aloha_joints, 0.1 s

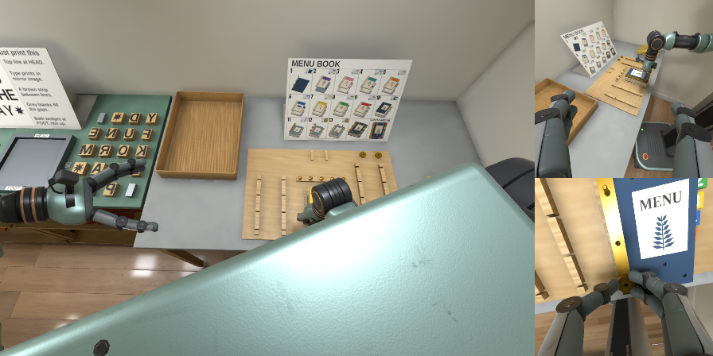R joints -31 -1 122 -1 -90 122, 246 -235 73, 0 0 -100, -53 -85 0, 12, tips 0 -15 144, 12 14 146, -12 15 146. L joints -2 37 122 96 -85 30, 381 144 355, 0 -87 -50, -100 0 0, 126, tips 0 75 145, 12 -74 147, -12 -74 147. Torso joints 875. Base. Camera 110 -22 816, 41 -17 -90, -37 -93 0
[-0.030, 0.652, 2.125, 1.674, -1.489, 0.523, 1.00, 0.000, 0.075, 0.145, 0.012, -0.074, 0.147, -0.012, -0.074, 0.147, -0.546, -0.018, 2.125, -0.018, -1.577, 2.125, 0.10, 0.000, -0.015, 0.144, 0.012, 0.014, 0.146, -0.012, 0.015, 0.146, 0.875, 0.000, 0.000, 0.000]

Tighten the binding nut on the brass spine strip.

[-0.031, 0.653, 2.126, 1.675, -1.488, 0.523, 1.00, 0.000, 0.075, 0.145, 0.012, -0.074, 0.147, -0.012, -0.074, 0.147, -0.548, -0.018, 2.127, -0.018, -1.577, 2.095, 0.00, 0.000, 0.010, 0.130, 0.012, -0.007, 0.137, -0.012, -0.006, 0.137, 0.876, 0.000, 0.000, 0.000]
